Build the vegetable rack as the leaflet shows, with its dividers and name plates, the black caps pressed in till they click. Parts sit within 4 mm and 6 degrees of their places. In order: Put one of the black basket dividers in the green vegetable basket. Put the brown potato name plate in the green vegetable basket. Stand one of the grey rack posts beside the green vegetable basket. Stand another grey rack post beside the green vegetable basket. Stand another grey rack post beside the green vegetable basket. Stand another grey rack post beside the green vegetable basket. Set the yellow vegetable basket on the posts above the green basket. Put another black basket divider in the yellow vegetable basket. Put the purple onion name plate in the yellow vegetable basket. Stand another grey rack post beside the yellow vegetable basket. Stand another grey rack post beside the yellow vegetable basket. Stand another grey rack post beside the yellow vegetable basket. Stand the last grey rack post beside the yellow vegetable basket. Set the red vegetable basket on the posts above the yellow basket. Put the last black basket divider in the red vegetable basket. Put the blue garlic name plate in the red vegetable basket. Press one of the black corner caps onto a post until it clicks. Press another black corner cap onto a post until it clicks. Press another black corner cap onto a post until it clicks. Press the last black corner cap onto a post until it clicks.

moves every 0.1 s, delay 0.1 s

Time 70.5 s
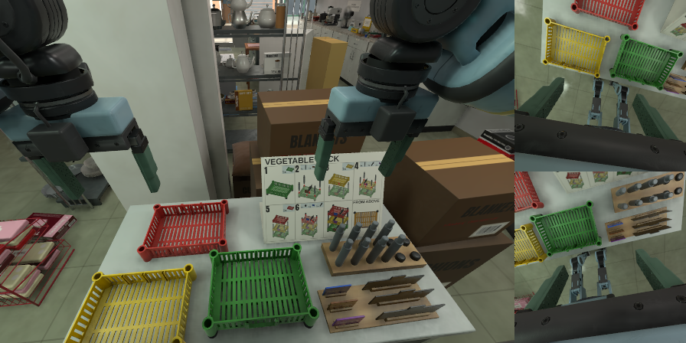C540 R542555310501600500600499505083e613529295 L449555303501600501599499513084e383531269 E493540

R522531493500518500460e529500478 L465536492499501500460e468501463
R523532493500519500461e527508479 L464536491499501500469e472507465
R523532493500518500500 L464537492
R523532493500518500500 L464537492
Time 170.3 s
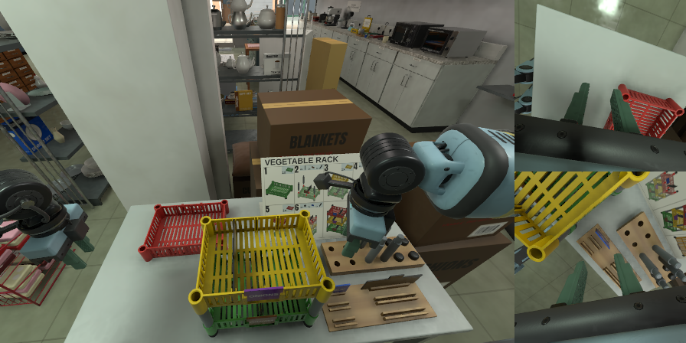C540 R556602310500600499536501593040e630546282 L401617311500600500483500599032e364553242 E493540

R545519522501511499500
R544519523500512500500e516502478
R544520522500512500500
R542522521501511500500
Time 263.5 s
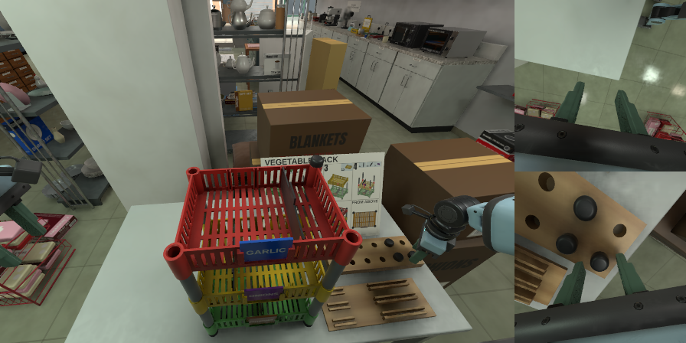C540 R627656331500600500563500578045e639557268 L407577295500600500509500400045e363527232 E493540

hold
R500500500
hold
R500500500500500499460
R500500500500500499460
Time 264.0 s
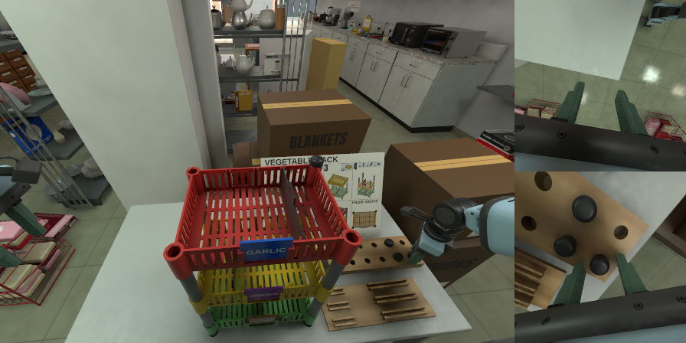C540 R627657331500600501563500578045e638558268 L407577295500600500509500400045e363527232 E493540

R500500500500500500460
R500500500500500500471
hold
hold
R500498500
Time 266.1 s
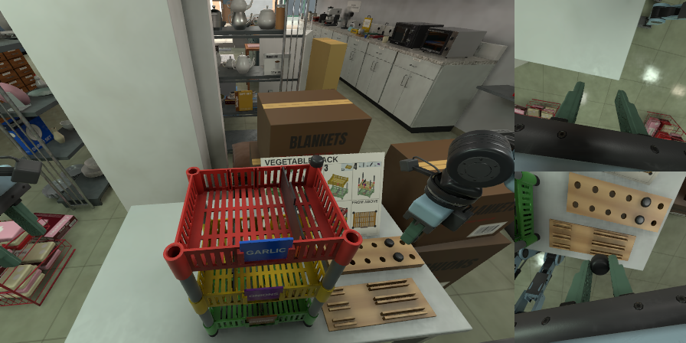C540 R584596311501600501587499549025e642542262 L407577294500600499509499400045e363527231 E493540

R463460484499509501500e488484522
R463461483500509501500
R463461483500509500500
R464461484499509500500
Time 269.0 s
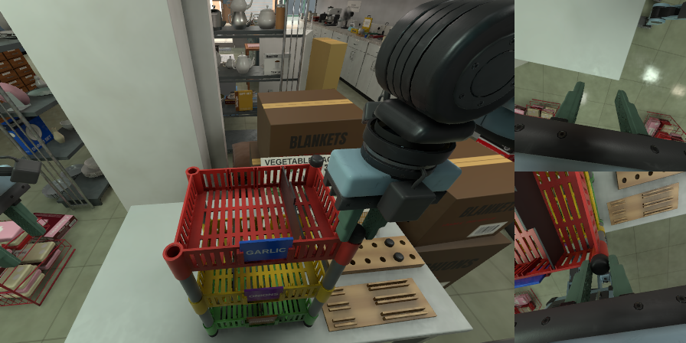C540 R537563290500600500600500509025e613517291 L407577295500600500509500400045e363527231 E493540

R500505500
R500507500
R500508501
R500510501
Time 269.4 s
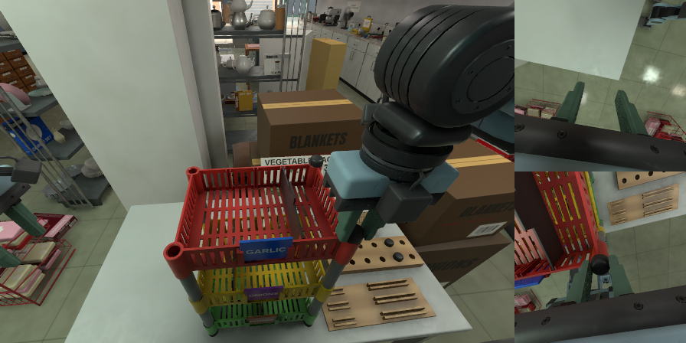C540 R537563290500600500600500509025e613517291 L407577295500600500509500400045e363527232 E493540

R500511501
R500511501
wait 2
R500506501
R500501501
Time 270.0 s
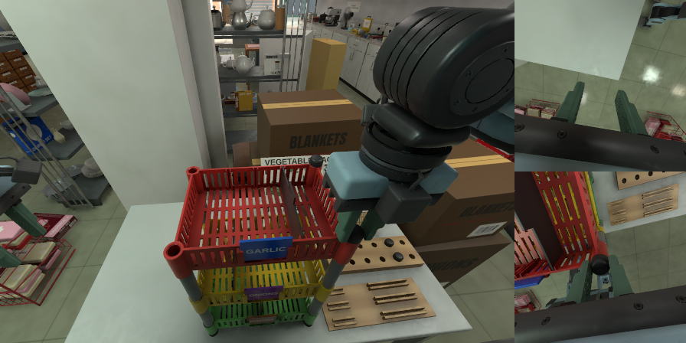C540 R537563290500600500600499509025e613518291 L407577295500600500509500400045e363527232 E493540

R500500501
hold
hold
hold
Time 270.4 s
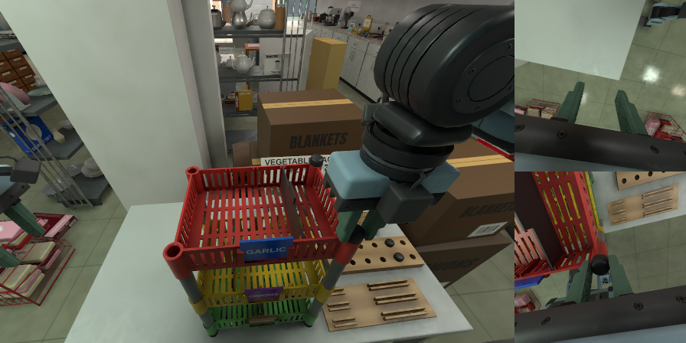C540 R537563290501600500600499510025e613517291 L407577295500600500509500400045e363527231 E493540

R500500500500501501500
R500500500500501501520
hold
hold
hold
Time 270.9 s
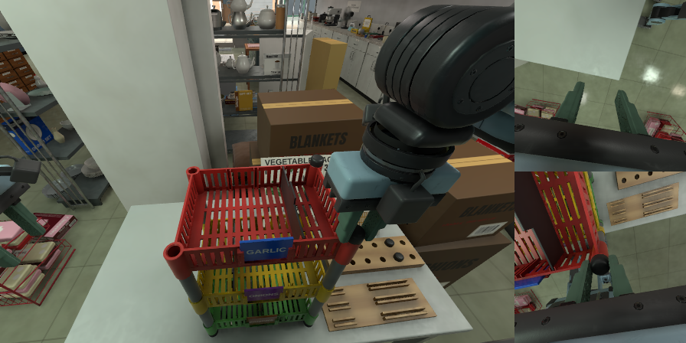C540 R537563289500600500600500509025e613517291 L407577295500600500509500400045e363527231 E493540

hold
hold
hold
hold
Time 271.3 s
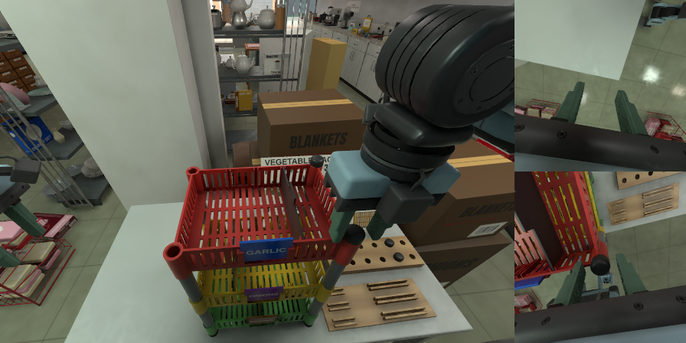C540 R537563290500600500600500509045e614517291 L407577295500600500509500400045e363527231 E493540

R500499500e501497498
R500490500e499493497
R502479501500499500500e500490495
R509475506500497500500
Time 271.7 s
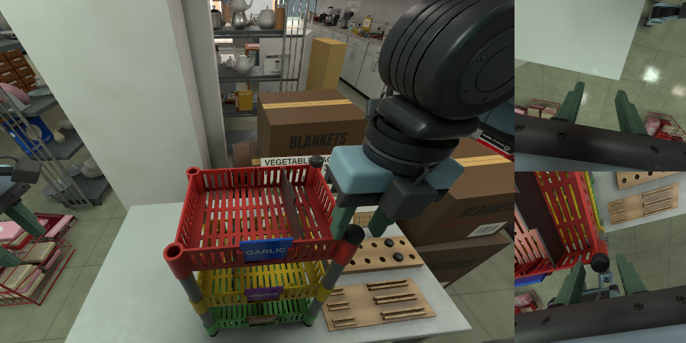C540 R537560290500600500600500509045e614516290 L407577295500600500509500400045e363527231 E493540

R517478512500495500500
R528494519500492500500
R536512524500489500500
R538526525500489500500
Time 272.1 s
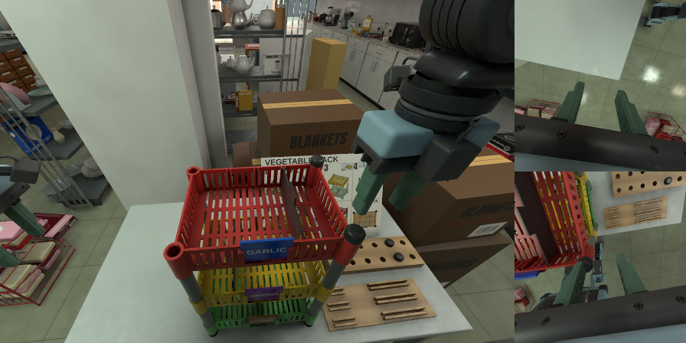C540 R546555296500600500598500518045e619517286 L407577295500600500509500400045e363527231 E493540

R534534523500490500500
R531540521500491499500
R529541521500491499500e520522483
R529541521500491500500
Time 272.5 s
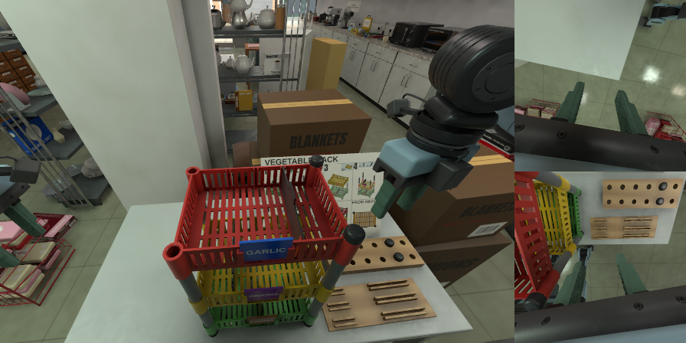C540 R560570306500600499594500533045e630530280 L407577294500600500509500400045e363527231 E493540

R529541520501492500500
R529542520501492500500
R529541520501491500500
R529541520500491500500
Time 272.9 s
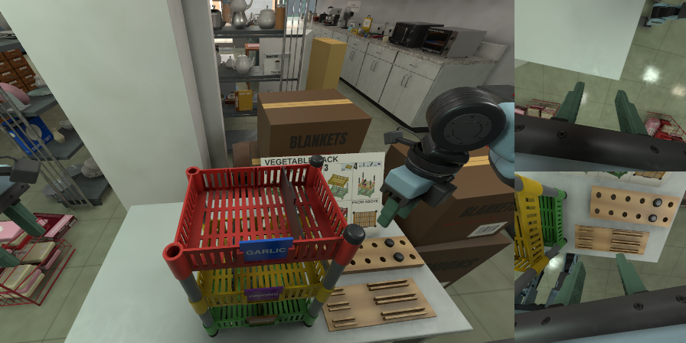C540 R573587314499600499589501545045e636538273 L407577294500600500509500400045e362527231 E493540

R529541520500492500500
R529542520501492499500
R529541520501491499500
R529541520500491500500e501507498
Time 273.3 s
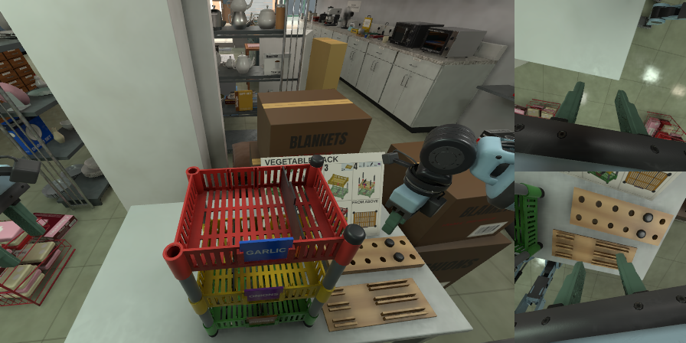C540 R587608324500600499582501557045e640546268 L407577294500600500509500400045e363527231 E493540

R529541520500492500500e500506500
R529540520501492500500e498508503
R529541520501491500500e496510506
R528540520501491500500
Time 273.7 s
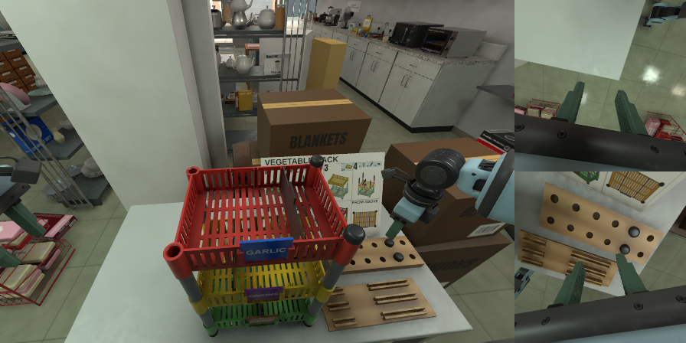C540 R599626333500600499574501568045e639549270 L407577295500600500509500400045e363527231 E493540

R528541520501492500500
R526542518500492500500
R523541517500493500500
R516534512501495500500
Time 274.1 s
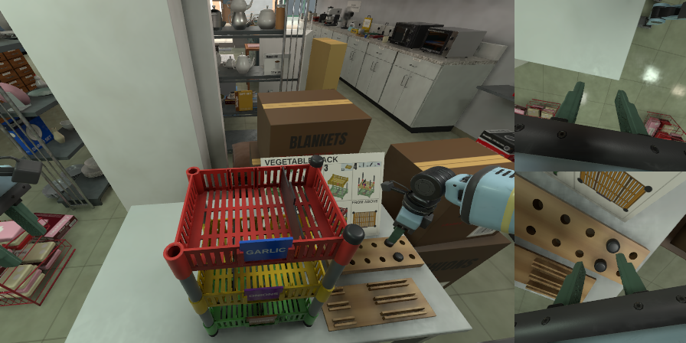C540 R611644341500600498565501576045e634556275 L407577295500600500509500400045e363527232 E493540

R508524507501497500500
R503512503
hold
hold
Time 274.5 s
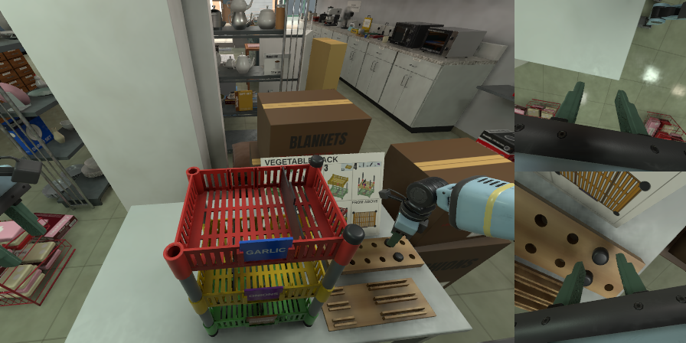C540 R613650342500600499563501578045e632559277 L407577295500600500509500400045e363527232 E493540

hold
R500507500
R500514500
R500516499500500499500e496504505
R500514500
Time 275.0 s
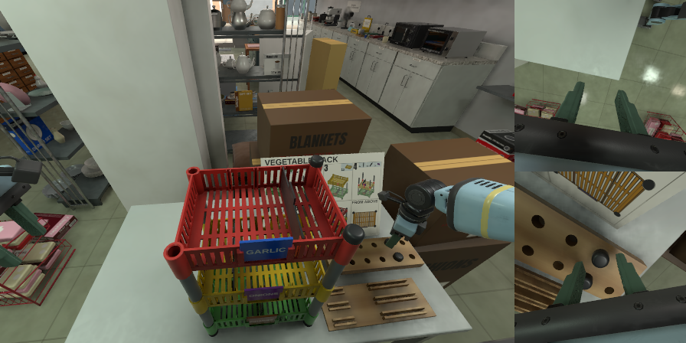C540 R613653342500600499563501578045e632560278 L407577295500600500509500400045e363527232 E493540

R500508500501500500500
hold
hold
hold
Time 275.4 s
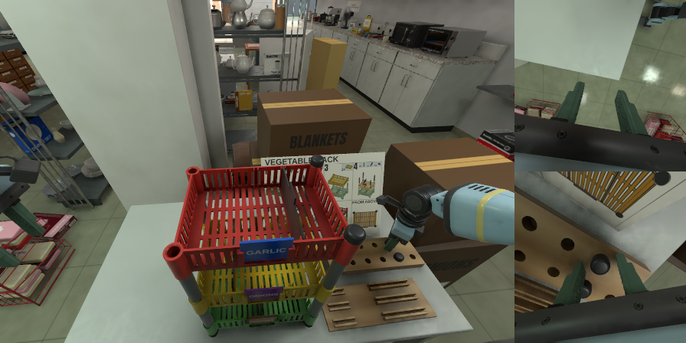C540 R613657342500600500563500578045e631561278 L407577294500600500509500400045e363527231 E493540

R500500500500500500460
R500500500500500500460
R500500500500500500464
hold
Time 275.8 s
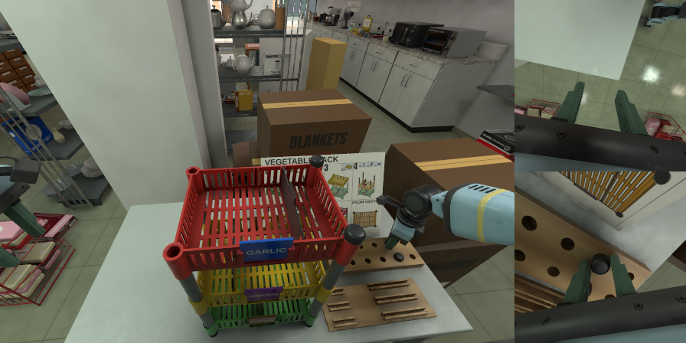C540 R613657342500600500563500578025e631561278 L407577294500600500509500400045e363527231 E493540

R500498500
R500489500
R499477500
R492464499
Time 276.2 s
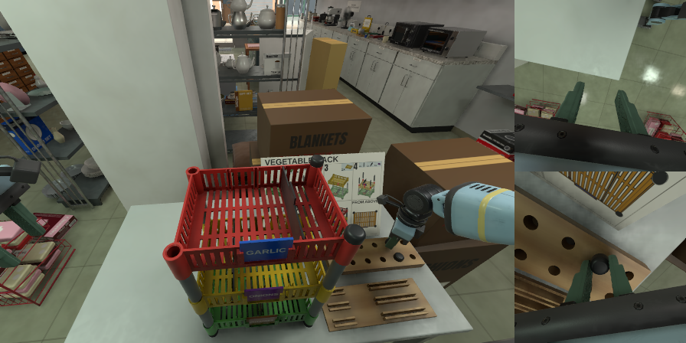C540 R613655342500600500563500578024e632560278 L407577294500600500509500400045e363527231 E493540

R484455498
R476452498
R472453497e502483500
R469455496e500483502
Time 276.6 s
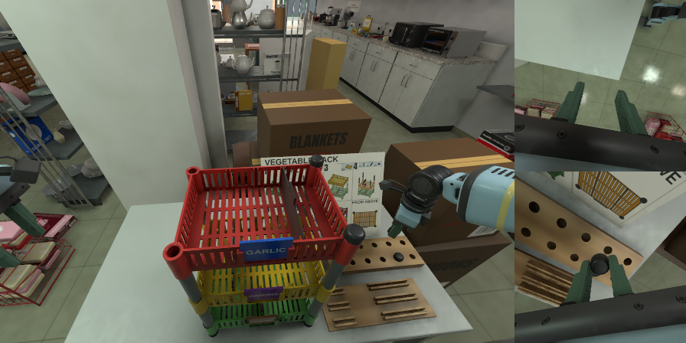C540 R606635341500600501563499578024e635552275 L407577295500600500509500400045e363527231 E493540

R467456496
R467458496
R467456497
R467456496
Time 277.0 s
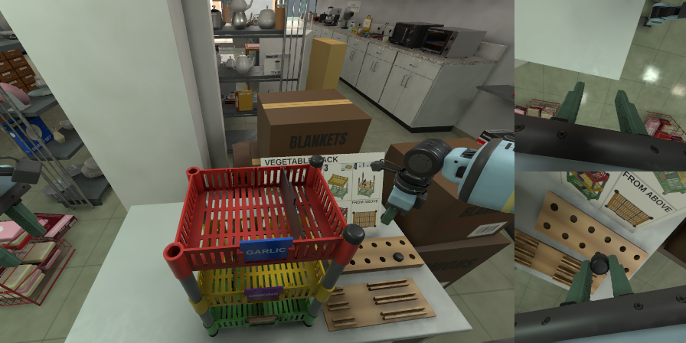C540 R593618340500600501563499577024e635548276 L407577295500600500509500400045e363527232 E493540

R466456496
R466457497e488484515
R466457497499500501500e486482516
R467456496e485482515
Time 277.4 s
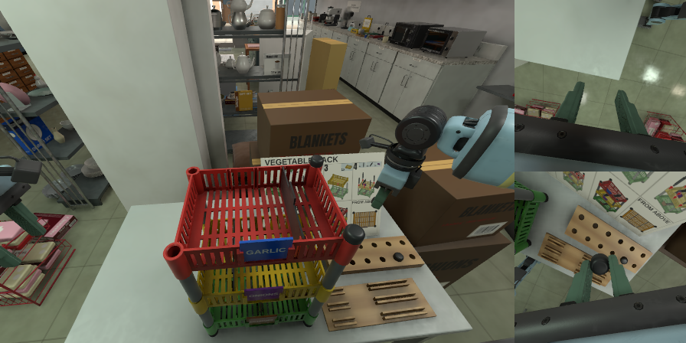C540 R577596338500600501563499577024e629540282 L407577294500600500509500400045e363527231 E493540

R467455496e483480515
R467457496
R467457496
R467456496
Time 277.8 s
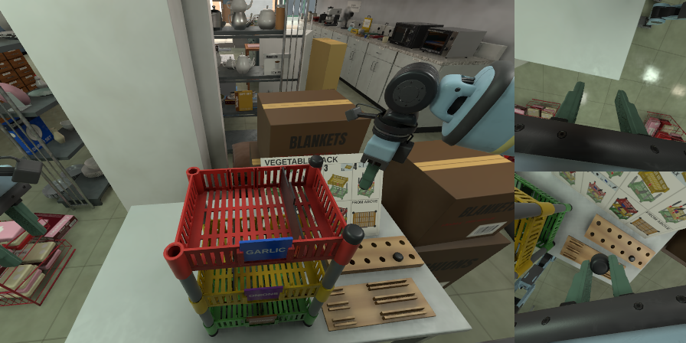C540 R565580337500600500564500577024e624534287 L407577295500600500509500400045e363527232 E493540

R467456496
R466457497
R467459497e472475512
R470466497500499500500e474474508
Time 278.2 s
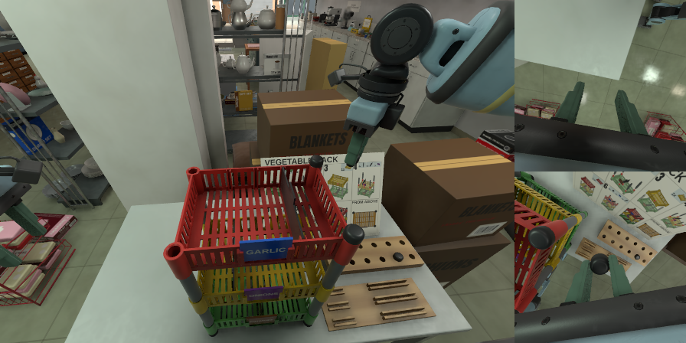C540 R551561335500600500564500577024e613525294 L407577295500600500509500400045e363527232 E493540

R472475496e478475504
R470486496e477481506
R465495496e474489509
R456499496e467492512
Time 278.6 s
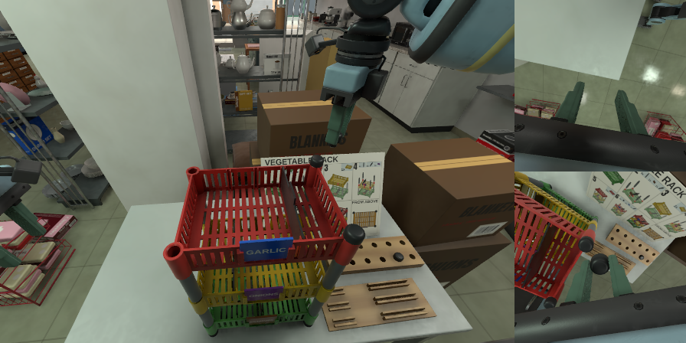C540 R538550334500600500563500577024e603515297 L407577295500600500509500400045e363527232 E493540

R448501495e461493512
R445503495e457494512
R445504494e455495510
R446504494e453497507
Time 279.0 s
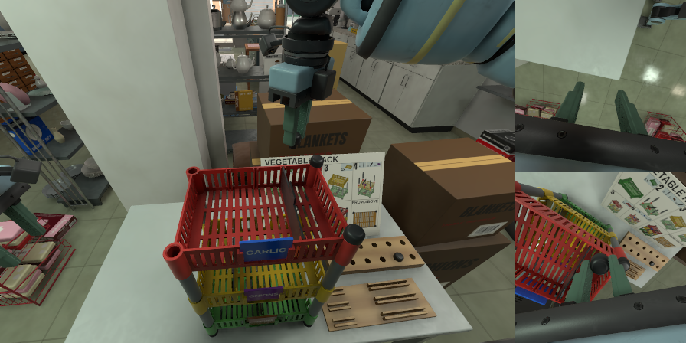C540 R517550331500600500563500578024e586511302 L407577295500600500509500400045e363527231 E493540

R446503494e453497504
R445503494e450500502
R445505494e447500499
R446506494500501501500
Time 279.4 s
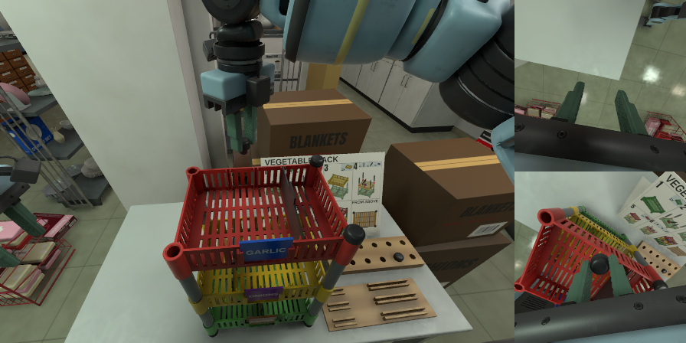C540 R493551329500600500563500578024e565511304 L407577294500600500509500400045e362527231 E493540

R451509495
R465514496500500500500
R479515498
R491510500
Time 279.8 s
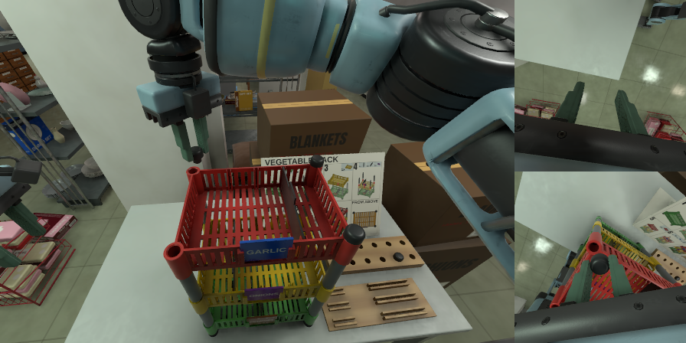C540 R473555326500600500564500577024e545513302 L407577295500600500509500400045e363527232 E493540

hold
hold
hold
hold
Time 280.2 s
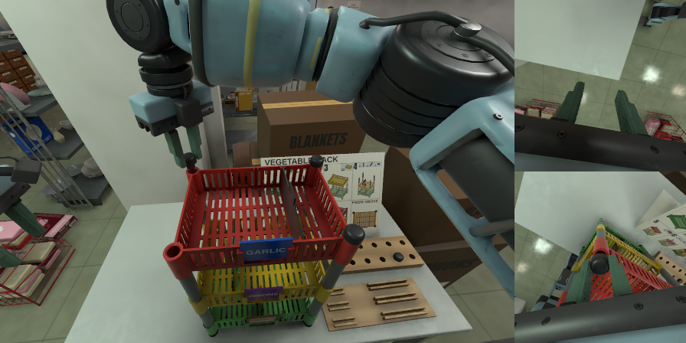C540 R471558326500600500564500577024e543515302 L407577295500600500509500400045e363527232 E493540

R500502500
R501503501
R501504501
R500505500
R500505500
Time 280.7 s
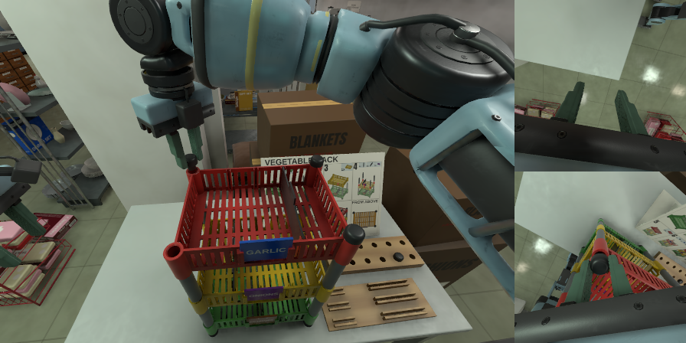C540 R471559326500600500564500577024e543515302 L407577295500600500509500400045e363527231 E493540

R500504500
R500504500
R500505500
R500505500
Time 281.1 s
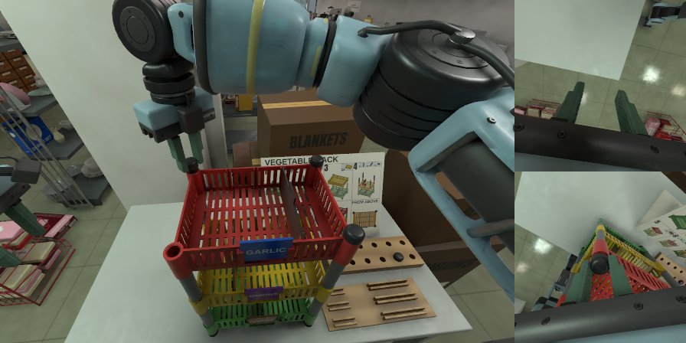C540 R471561326500600500564500577024e544516303 L407577295500600500509500400045e363527231 E493540

R500504500
R500504500
R500504500
R500504500
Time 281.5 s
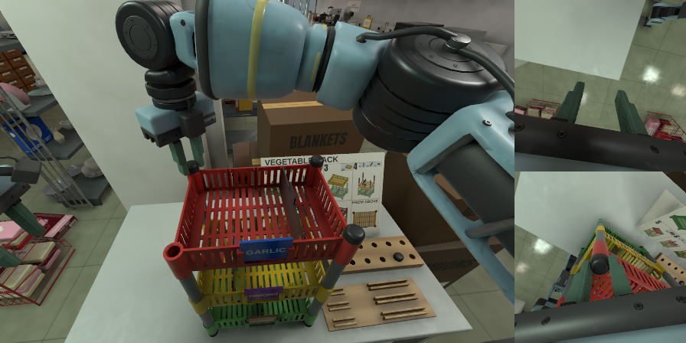C540 R471563326500600500564500577024e544517303 L407577295500600500509500400045e363527231 E493540

R500506500e500499500
R500508500
R500510500
R500511501499500499500
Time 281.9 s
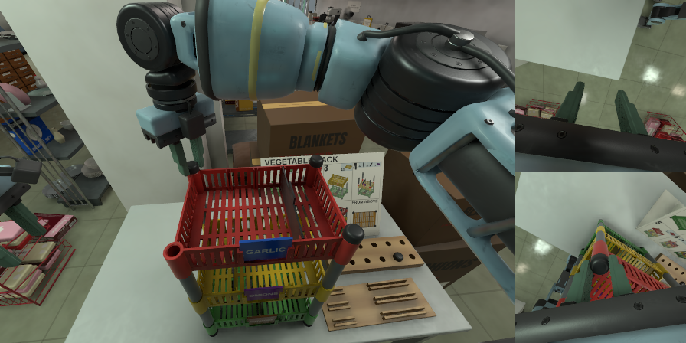C540 R471563327500600501564500577024e544516303 L407577295500600500509500400045e362527232 E493540

hold
R500512500
hold
hold
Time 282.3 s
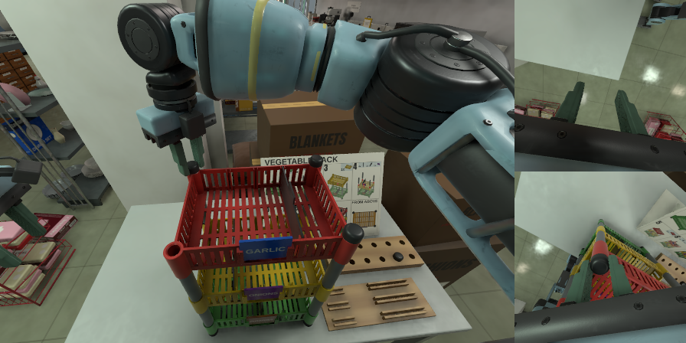C540 R471563327500600500564500577024e544517303 L407577295500600500509500400045e362527232 E493540

R500507500
R500503500
R500502500
hold
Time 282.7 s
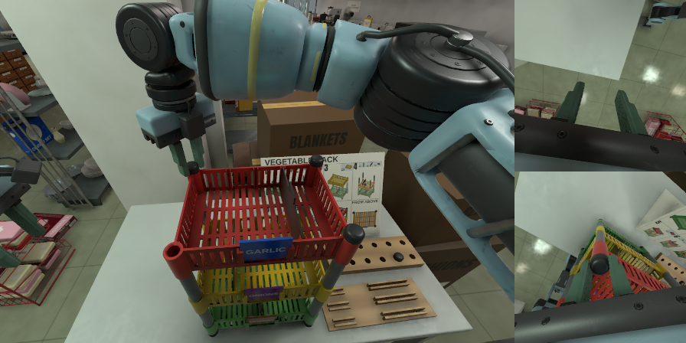C540 R471563326500600500564500577024e544516303 L407577295500600500509500400045e363527232 E493540

R500502500
hold
R500502500499500500520
hold
hold
